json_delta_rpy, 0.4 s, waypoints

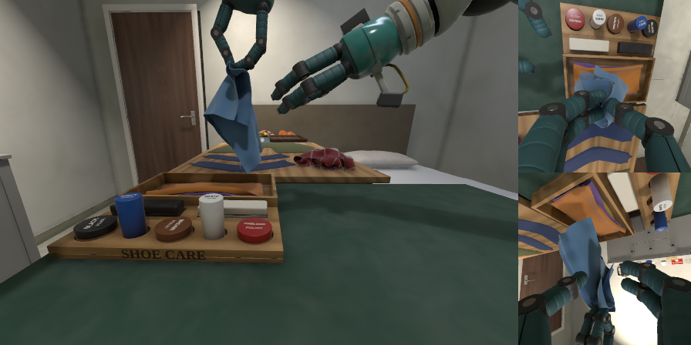R 527 -50 1015, 41 77 -49, -88 47 0, 39, tips 0 -29 145, 12 28 146, -12 27 146. L 589 41 1084, 2 21 -98, 3 98 21, 0, tips 0 9 145, 12 -6 146, -12 -6 145. Base. Head 0 15. Camera 193 0 985, 97 0 -26, 0 -100 0

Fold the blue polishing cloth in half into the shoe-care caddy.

{"right": {"position": {"x": -4.4, "y": -0.5, "z": 11.5}, "rotation": {"roll": 3.6, "pitch": -2.0, "yaw": 1.3}, "grip": 0.32, "thumb": {"thumb_x": 0.0, "thumb_y": -0.3, "thumb_z": 0.1}, "index": {"index_x": 0.0, "index_y": 0.1, "index_z": -0.1}, "middle": {"middle_x": 0.0, "middle_y": 0.3, "middle_z": 0.1}}, "left": {"position": {"x": -9.9, "y": -15.0, "z": 0.7}, "rotation": {"roll": -1.4, "pitch": 0.6, "yaw": 11.3}, "thumb": {"thumb_x": 0.0, "thumb_y": -1.6, "thumb_z": -0.6}, "index": {"index_x": 0.0, "index_y": 0.4, "index_z": -0.1}, "middle": {"middle_x": 0.0, "middle_y": 2.1, "middle_z": -0.9}}, "base": {"forward": 0.0, "left": -0.3, "turn_left": 0.0}}
